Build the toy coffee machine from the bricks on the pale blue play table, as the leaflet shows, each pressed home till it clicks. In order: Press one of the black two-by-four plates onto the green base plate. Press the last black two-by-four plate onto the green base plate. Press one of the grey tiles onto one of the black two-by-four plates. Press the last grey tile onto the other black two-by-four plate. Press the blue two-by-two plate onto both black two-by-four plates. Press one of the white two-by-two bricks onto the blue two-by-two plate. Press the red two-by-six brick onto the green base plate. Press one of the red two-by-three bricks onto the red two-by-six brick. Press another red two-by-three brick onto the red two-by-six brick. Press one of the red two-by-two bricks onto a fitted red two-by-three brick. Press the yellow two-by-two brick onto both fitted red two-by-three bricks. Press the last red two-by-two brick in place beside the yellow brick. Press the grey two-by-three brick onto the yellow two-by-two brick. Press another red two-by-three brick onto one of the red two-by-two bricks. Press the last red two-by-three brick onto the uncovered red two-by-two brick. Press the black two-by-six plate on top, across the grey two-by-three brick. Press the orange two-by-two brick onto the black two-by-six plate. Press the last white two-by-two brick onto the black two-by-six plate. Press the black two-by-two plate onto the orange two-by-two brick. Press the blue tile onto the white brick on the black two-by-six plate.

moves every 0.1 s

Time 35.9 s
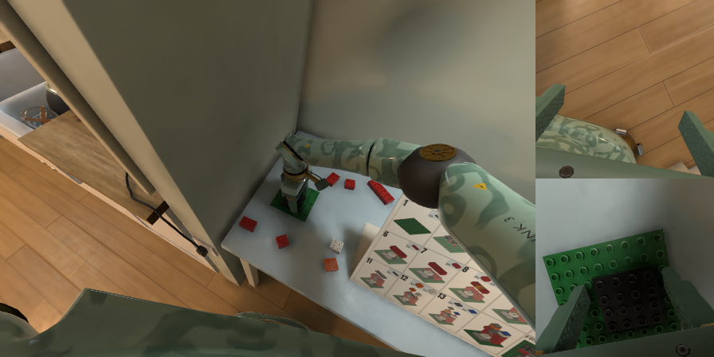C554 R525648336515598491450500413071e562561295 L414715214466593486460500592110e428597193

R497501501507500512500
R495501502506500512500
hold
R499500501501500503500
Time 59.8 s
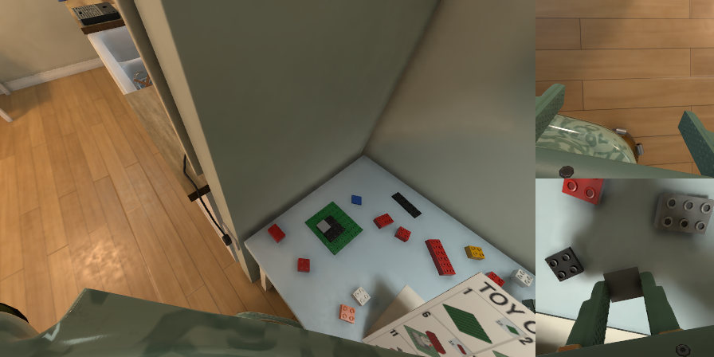C554 R637644255500600500593500462031e635537204 L415715214466593486460500592110e428597193

R455501542500486501500
R454500543500485501500
R454500542500485500500
R454500540500485500500e499514544
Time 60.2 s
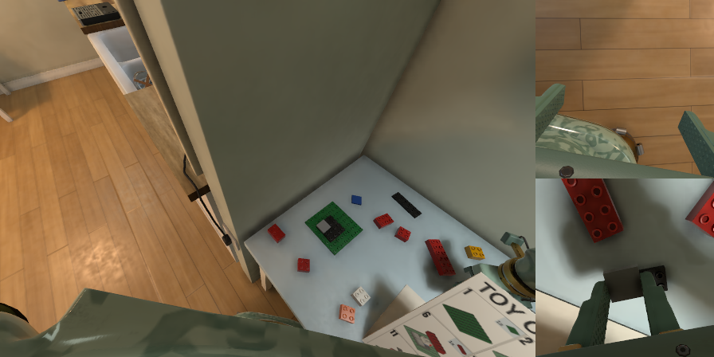C554 R618644272500600500599500483031e636544219 L414715214466593486460500592110e428597193

R452500539500485501500
R451499538500484500500
R449500534500484500500
R447500531501483500500e485509551
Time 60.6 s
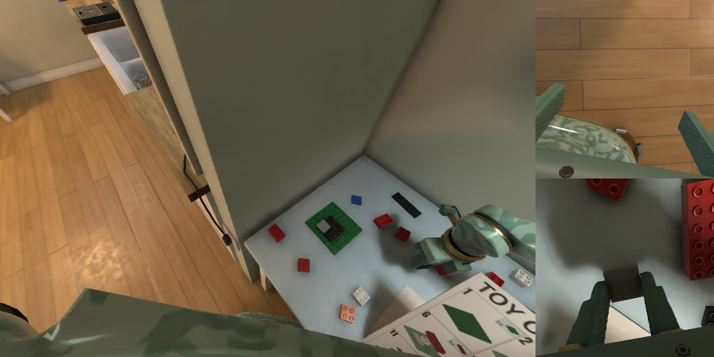C554 R597644288500600500600500506031e633550239 L415715214466593486460500592110e428597193

R446500528501482501500
R445499525500482500500
R443499523500482500500
R441500522500481500500
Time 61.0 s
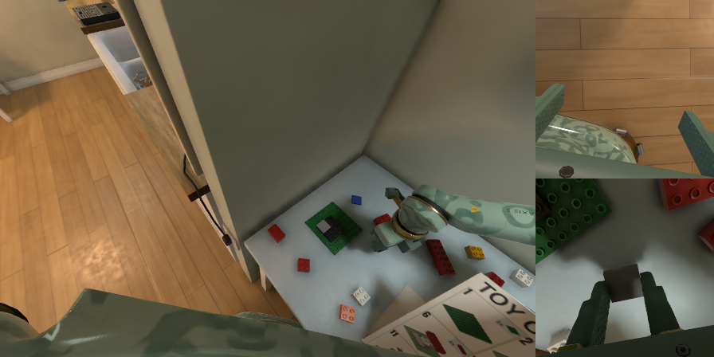C554 R574644299501600500595499532031e624554261 L414715214466593486460500592110e428597193

R443502521500482501500
R448503518500484501500
R456504514500486501500e467505531
R468506510500490500500
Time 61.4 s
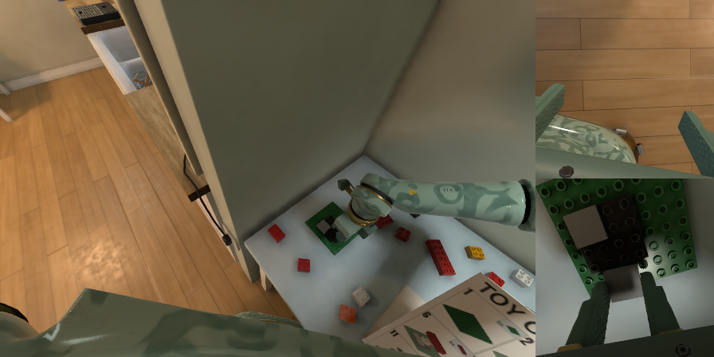C554 R552645307500600499584500554031e609558277 L415715214466593486460500592110e428597193

R478507507501493500500
R489505503501496501500
hold
R500499500500500500500
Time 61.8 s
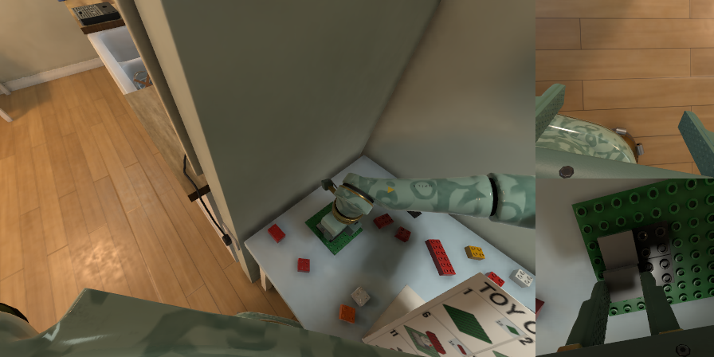C554 R546647309500600500580500559031e604559280 L415715214466593486460500592110e428597193

hold
hold
hold
R502501499500500500490
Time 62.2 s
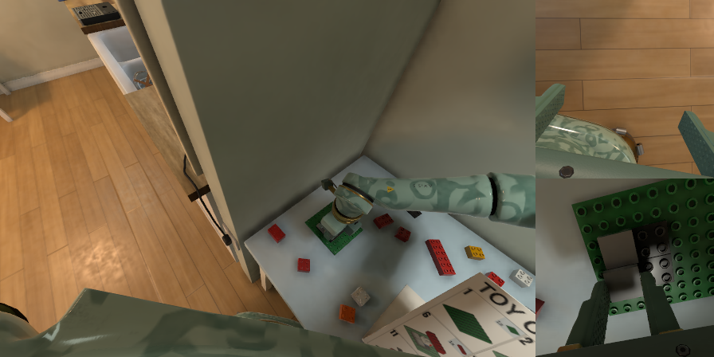C554 R546647309500600500581500559031e604559281 L415715214466593486460500592110e428597193

R503503498
R502504498
R501504499500501500500
R500504500
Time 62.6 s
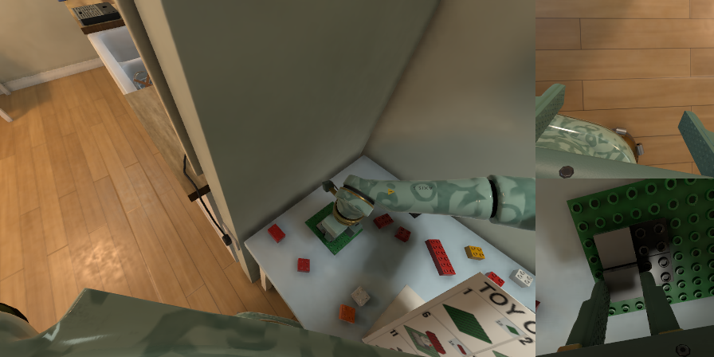C554 R547649308500600500581500559031e604560280 L415715214466593486460500592110e428597193

R500503500
R500502500
R500502500
R500502500
R500502500500500500510
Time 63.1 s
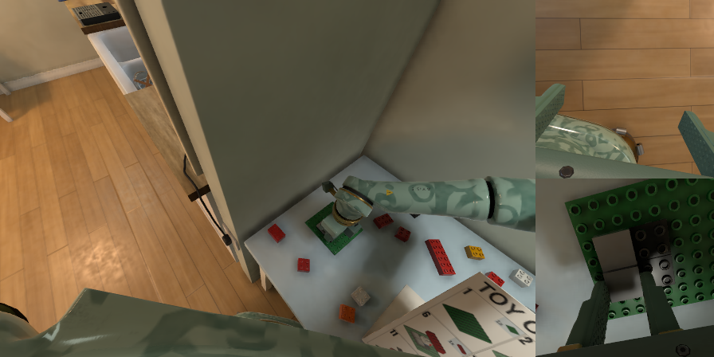C554 R547650309500600500581500559031e604560280 L415715214466593486460500592110e428597193

R500502500500500500508
hold
hold
R500499499
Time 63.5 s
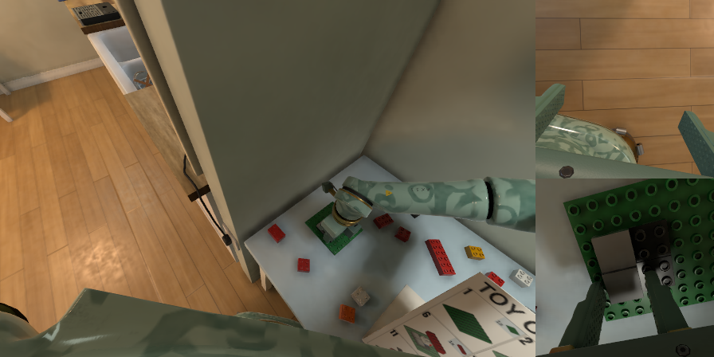C554 R547650309500600500581500559039e604561280 L415715214466593486460500592110e428597193

R500494499
R500489500
R499491500
R498497500
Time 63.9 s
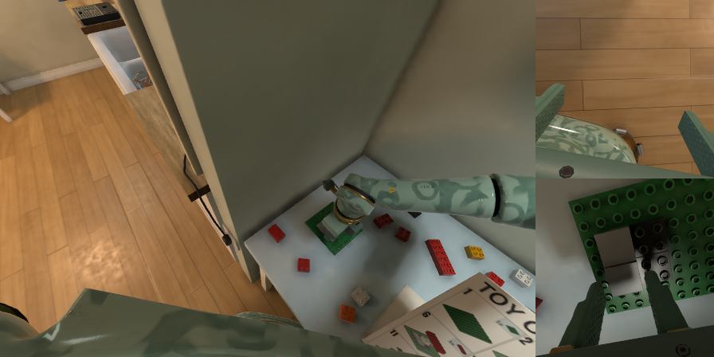C554 R547647308500600500581500559039e605559280 L415715214466593486460500592110e428597193

hold
hold
hold
R500500500500500500470
hold
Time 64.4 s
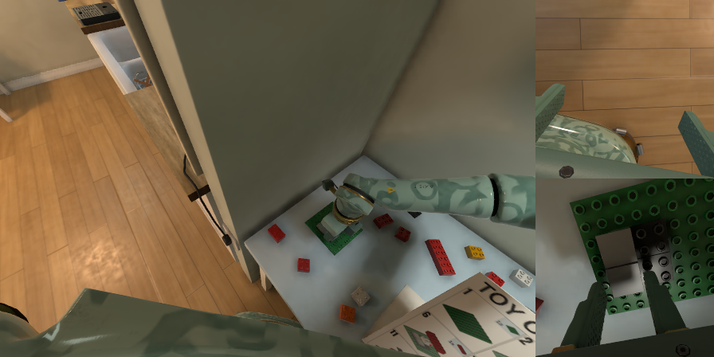C554 R547647308500600500581500559022e604559280 L415715214466593486460500592110e428597193

hold
hold
R500501500
R500502500
R500504500
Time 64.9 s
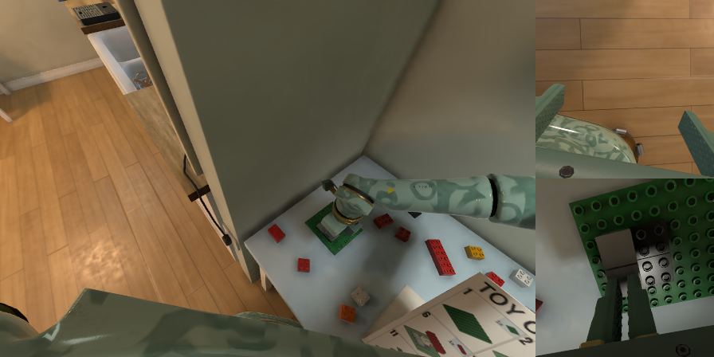C554 R547648309500600500581500559007e604559280 L415715214466593486460500592110e428597193

R500504499
R500505499
R500505500
R500506500
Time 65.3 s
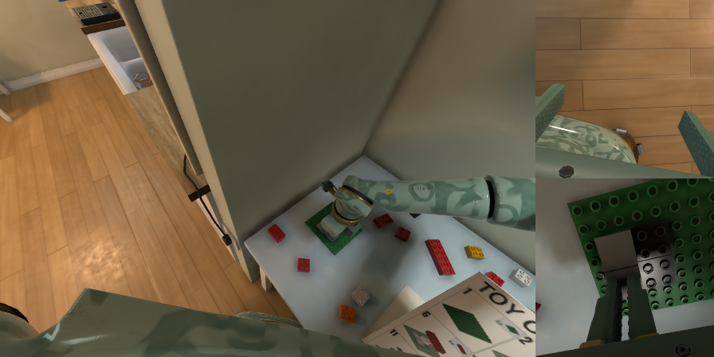C554 R547649309500600500581500559007e604560281 L415715215466593486460499592110e428597193

R500507499
R500507499
hold
hold
R500497499
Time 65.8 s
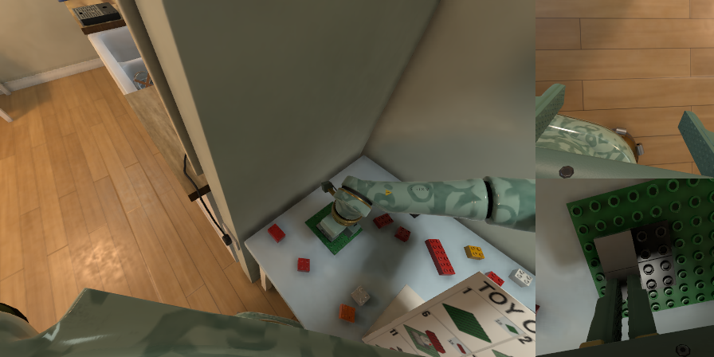C554 R547650309500600500581500559007e604561281 L415715215466593486460499592110e428597193

R500488499500500500540
R500477501500500500540
R500471500500500500540
R500465500500500500512
